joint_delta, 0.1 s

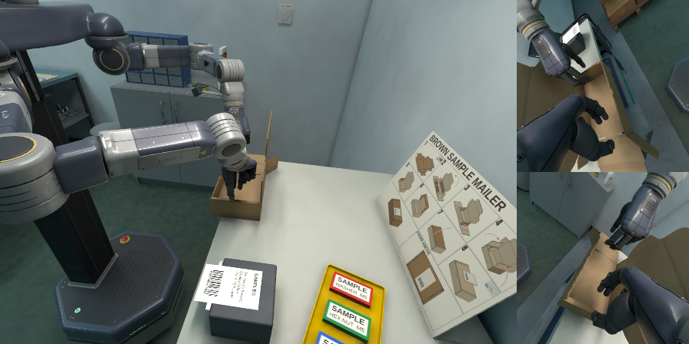R joints 38 85 -91 74 112 -64 -55, 541 -112 887, 3 -5 -100, 11 99 -5, 36, tips 15 21 124, 24 72 126, 6 73 125, -10 40 67, -21 39 59. L joints 29 88 -87 85 91 -72 -23, 507 72 911, 2 31 -95, -24 92 30, 37, tips 15 -21 125, 24 -73 126, 6 -73 126, -10 -40 66, -22 -39 60. Torso joints 519. Base. Camera 625 -649 1319, -3 83 -56, 99 8 6

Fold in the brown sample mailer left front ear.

R432545467496453512575501t500500500i500500500m500500500r500500499l499500500 L580510491597495494608500t500500499i499499500m500499500r500500500l500500500 T498 B500500500
